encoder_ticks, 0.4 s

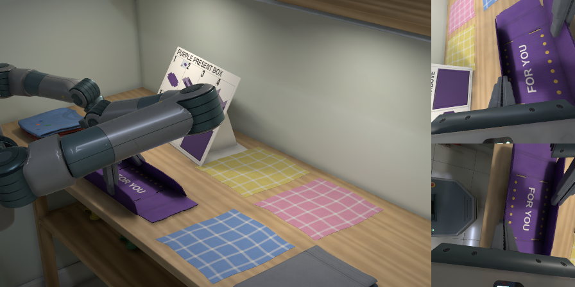R joints 107 32 -108 137 -101 64 24, 449 -61 840, 18 22 -96, 98 -12 16, 2. L joints 85 37 -87 117 -108 58 -20, 608 13 848, 31 -51 -80, -90 11 -42, 2. Torso joints 565. Base. Camera -564 -1524 1754, 64 65 -41, 71 -71 -3
3267,2414,820,3611,898,2778,2317,2,3013,2467,1060,3374,818,2706,1821,2,565,0,0,2048

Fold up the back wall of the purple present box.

3266,2414,820,3610,902,2776,2312,1,3018,2468,1063,3371,883,2726,1816,41,565,0,0,2048
